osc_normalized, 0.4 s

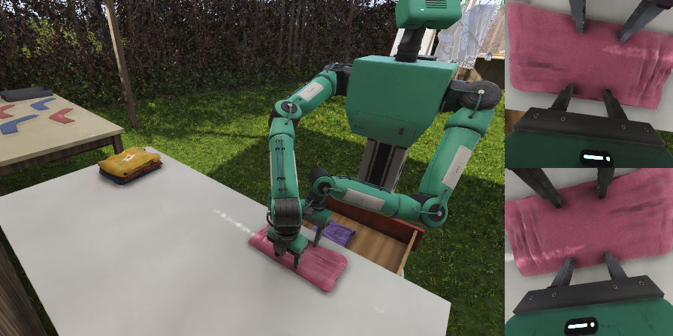R 707 -43 824, -19 0 -98, 1 100 0, 60. L 596 -39 827, 19 1 -98, 0 -100 -1, 60. Base. Camera 1222 220 1461, -68 -54 -49, -64 77 3

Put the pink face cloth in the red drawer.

[-0.006, 0.003, -0.036, 0.000, 0.000, 0.000, -0.09, 0.005, 0.002, -0.034, 0.000, 0.000, 0.000, -0.10, 0.000, 0.000, 0.000]
